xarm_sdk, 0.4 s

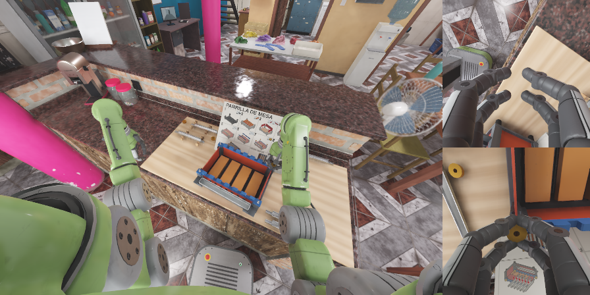R 521 -170 1078, 0 0 -100, 37 93 0, 0, tips 19 -5 147, 18 6 147, -18 7 147, -18 -5 147. L 443 463 1112, 0 0 -100, 97 24 0, 13, tips 19 15 146, 18 -15 146, -18 -15 147, -18 15 146. Base. Camera 109 14 1676, 62 11 -78, 17 -99 0
right.set_servo_cartesian([521.3, -170.3, 1078.2, 179.8, 0.0, 158.1])
right.set_gripper_position(0)
right.move_thumb(19.0, -4.5, 146.8)
right.move_index(18.4, 6.2, 147.0)
right.move_middle(-18.4, 7.2, 146.8)
right.move_ring(-18.4, -5.3, 147.0)
left.set_servo_cartesian([443.4, 463.0, 1112.2, 180.0, -0.1, 103.9])
left.set_gripper_position(91)
left.move_thumb(18.5, 14.8, 146.2)
left.move_index(18.4, -14.7, 146.3)
left.move_middle(-18.4, -14.8, 146.5)
left.move_ring(-18.4, 15.2, 146.3)
base.move(0.0, 0.0, 0.0)

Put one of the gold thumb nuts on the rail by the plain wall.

right.set_servo_cartesian([520.6, -170.0, 1077.6, 179.8, 0.0, 149.9])
right.move_thumb(18.0, 0.5, 143.8)
right.move_index(18.4, -2.8, 143.1)
right.move_middle(-18.4, -0.8, 142.8)
right.move_ring(-18.4, 3.7, 143.0)
left.set_servo_cartesian([443.3, 463.2, 1112.1, 179.9, -0.1, 103.9])
left.set_gripper_position(88)
left.move_thumb(18.5, 14.9, 146.2)
left.move_index(18.4, -14.3, 147.0)
left.move_middle(-18.4, -14.3, 146.9)
left.move_ring(-18.4, 15.3, 146.3)
base.move(0.2, -0.1, 0.0)
